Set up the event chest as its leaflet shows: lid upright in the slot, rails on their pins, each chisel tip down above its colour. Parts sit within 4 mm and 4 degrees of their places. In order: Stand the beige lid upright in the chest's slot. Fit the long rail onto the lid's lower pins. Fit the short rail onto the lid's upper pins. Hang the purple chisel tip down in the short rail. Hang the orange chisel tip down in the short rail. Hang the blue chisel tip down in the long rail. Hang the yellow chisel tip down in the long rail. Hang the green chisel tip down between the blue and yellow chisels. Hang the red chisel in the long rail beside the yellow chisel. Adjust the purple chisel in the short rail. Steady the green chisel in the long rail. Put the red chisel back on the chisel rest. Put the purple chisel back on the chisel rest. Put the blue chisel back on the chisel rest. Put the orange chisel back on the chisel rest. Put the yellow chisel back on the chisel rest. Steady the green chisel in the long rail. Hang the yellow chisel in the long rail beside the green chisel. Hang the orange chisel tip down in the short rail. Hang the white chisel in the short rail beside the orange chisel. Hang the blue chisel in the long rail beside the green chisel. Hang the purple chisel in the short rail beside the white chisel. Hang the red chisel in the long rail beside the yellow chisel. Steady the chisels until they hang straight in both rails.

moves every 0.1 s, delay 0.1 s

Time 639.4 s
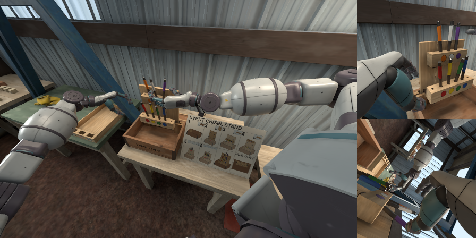C543 R481581389445500584416501445088t521504653i530612655m506612654e639547332 L416619403563577504462535414069t521487653i530398654m506397654e377593269 E468544

R501495508
hold
hold
hold
R498500507e497497504
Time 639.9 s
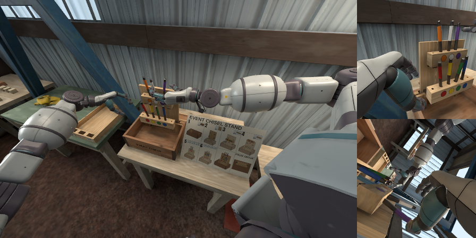C543 R481579392445500584416501445088t521504653i530612655m506612654e638546333 L416619403563577504462535414069t521487653i530398654m506397654e377593269 E468544

R495500514e493496508
R491499517
R490500514
R491501508
R495500504
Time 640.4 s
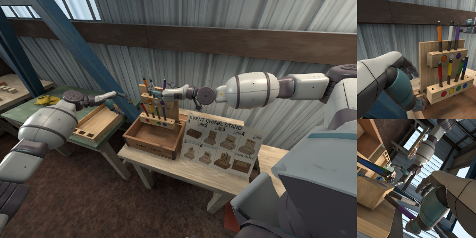C543 R478579398445500584416501445088t521504653i530612655m506612654e635545336 L416620404563577504462535414069t521487653i530398654m506397654e377593269 E468544

R498499501
hold
hold
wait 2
R499500499
R497500498
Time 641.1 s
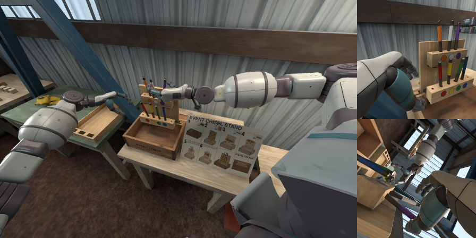C543 R477579398445500584416501445088t521504653i530612655m506612654e634546338 L416619403563577504462535414069t521487653i530398654m506397654e377593269 E468544

R490500493
R484500490
R485500491
R491500495
hold
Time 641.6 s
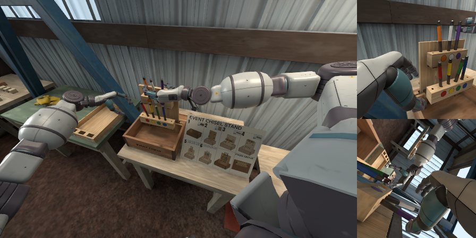C543 R472579395445500584416501445088t521504653i530612655m506612654e630545341 L416619404563577504462535414069t521487653i530398654m506397654e377593269 E468544

hold
hold
R502500501
R503500502
R505500503
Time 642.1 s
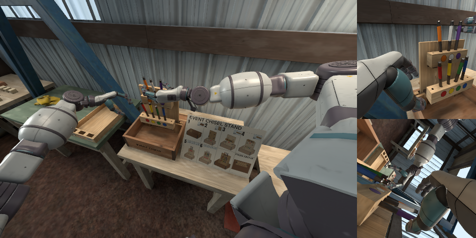C543 R472579395445500584416501445088t521504653i530612655m506612654e630545341 L416619404563577504462535414069t521487653i530398654m506397654e377593269 E468544

R504500503
hold
R500500500
hold
hold
hold
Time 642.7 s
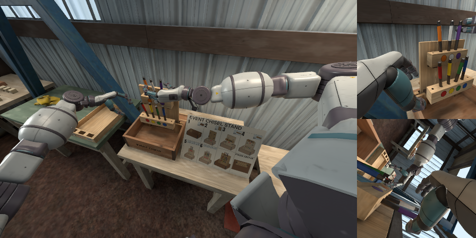C543 R473579396445500584416501445088t521504653i530612655m506612654e631545340 L416619404563577504462535414069t521487653i530398654m506397654e377593269 E468544

R508500504 L501499499503502501500t500503500i499496500m500497500
R517500508 L501497499507504502500t500507500i499493500m500493500
R526500512 L503496498512507503500t500510500i500490500m500490500
R528500513 L504494497517510505500t500511500i500490500m500489500
R526500515 L505492495522514506500t500511500i500489500m500489500
